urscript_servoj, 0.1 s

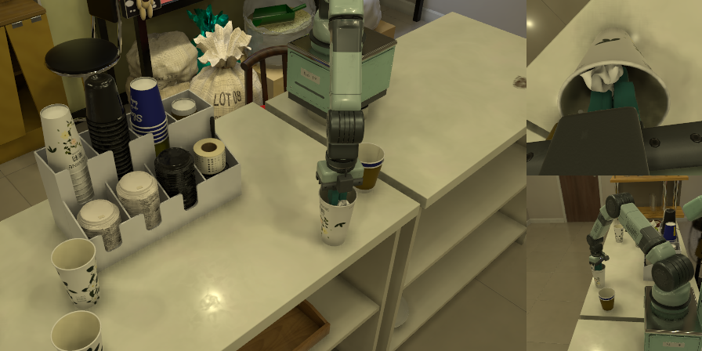R joints 49 54 4 88 -6 38 -13, 376 -424 105, 0 0 -100, -49 -87 0, 6. Camera 1023 -1235 1032, -58 52 -63, 67 74 0
servoj([0.8559, 0.9489, 0.0716, 1.5410, -0.0971, 0.6575, -0.2255])
rq_move(238)

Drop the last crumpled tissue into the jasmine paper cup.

servoj([0.8530, 0.9950, 0.0671, 1.5312, -0.0988, 0.6185, -0.2248])
rq_move(241)
